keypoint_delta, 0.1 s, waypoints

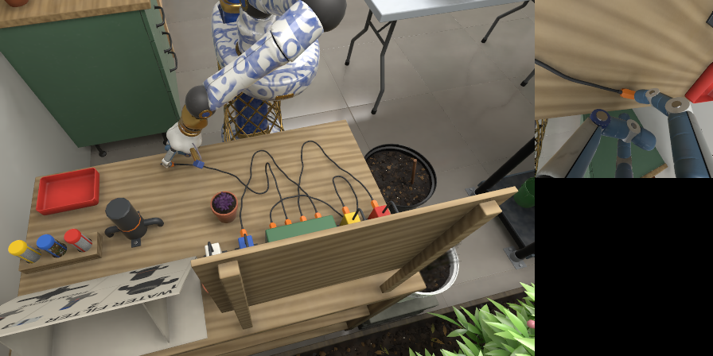R -263 778 547, -46 89 1, -89 -46 1, 36, tips 0 28 102, 22 12 147, -22 13 147. Base. Camera 818, 0 85 52, 100 0 0

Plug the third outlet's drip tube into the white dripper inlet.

R500522498505503500497499501t500500499i500500500m500500500
